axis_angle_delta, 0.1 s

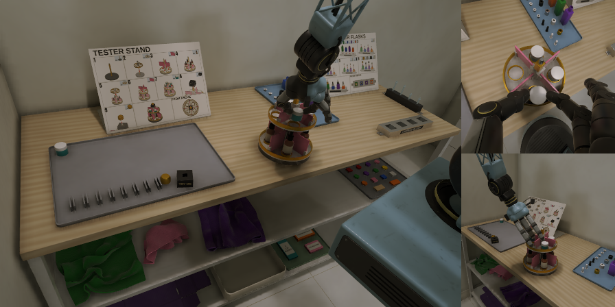R 596 -165 206, 32 -41 -86, -65 -75 12, 29, tips 0 -27 175, 30 96 176, 0 25 178, -30 94 176. Camera 40 601 684, 60 -53 -60, -60 -79 10

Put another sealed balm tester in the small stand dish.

position: 0.1 0.0 -0.2; gripper: 1.4; thumb: 0.0 1.3 -0.4; index: 0.0 0.0 0.0; middle: 0.0 -2.1 -0.8; ring: 0.0 0.0 0.0
